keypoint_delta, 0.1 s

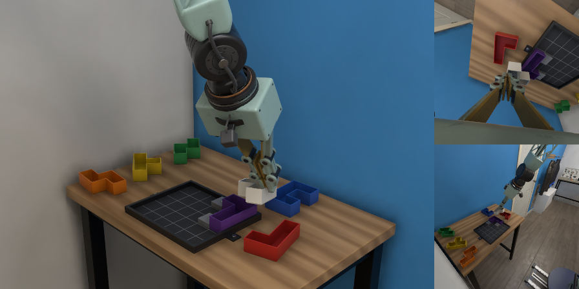R 100 483 1009, 31 87 38, -87 9 49, 0. Camera 607, 0 37 93, 100 0 0

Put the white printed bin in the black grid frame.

R491502496498501500506500496
